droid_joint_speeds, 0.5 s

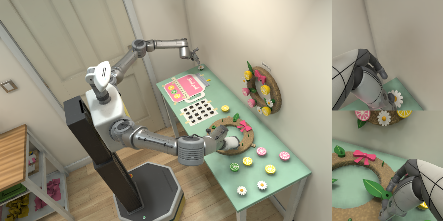R joints 93 79 -120 112 -146 27 -68, 591 -332 53, 10 30 -95, 98 -21 4, 8, tips 17 34 122, 19 68 124, 7 48 70, -11 46 62. L joints 77 61 -88 60 -124 56 -60, 815 481 90, 46 -11 -88, -24 -97 0, 21, tips 15 -24 122, 17 -77 123, 7 -47 80, -11 -43 71. Torso joints 668. Base. Camera 155 -1113 1301, 13 71 -70, 90 -37 -21

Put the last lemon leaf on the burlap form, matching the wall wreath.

[-0.20, 0.06, 0.20, 0.00, -0.06, -0.03, -0.01, 1.00, 0.000, -0.002, 0.000, -0.001, 0.002, 0.001, 0.000, -0.001, 0.003, 0.000, -0.001, 0.002, 0.00, 0.00, 0.00, 0.00, 0.00, 0.00, 0.00, 0.80, 0.000, 0.000, 0.000, 0.000, 0.000, 0.000, 0.000, 0.000, 0.000, 0.000, 0.000, 0.000, 0.000, 0.000, 0.000, 0.000]
